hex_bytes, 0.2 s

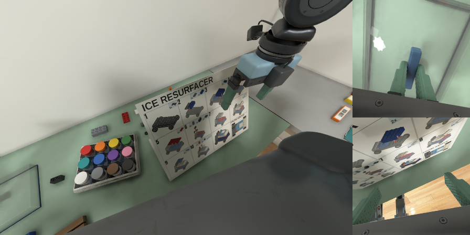R 189 232 236, 0 100 0, 95 0 33, 110. L -569 426 -5, -1 100 1, -62 -1 79, 16. Base. Camera 476, 0 80 60, 100 0 0

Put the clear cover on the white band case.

800800800800800800000801801732800800800EFF800800800
